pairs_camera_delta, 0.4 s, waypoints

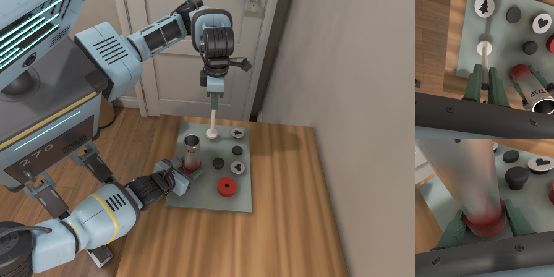R -51 87 836, 54 -26 80, 79 50 -36, 58. L 21 -109 809, -3 64 76, -5 76 -64, 11. Base. Camera 733, 4 -63 -77

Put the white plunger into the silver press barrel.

R: position x=+0 y=+0 z=+0 rotation rx=+0.2 ry=+0.1 rz=+0.0 grip=-13 | L: position x=-4 y=-62 z=-99 rotation rx=+0.6 ry=-15.8 rz=-18.6 grip=-3 | base forward=+0 left=+0 turn_left=+0.0
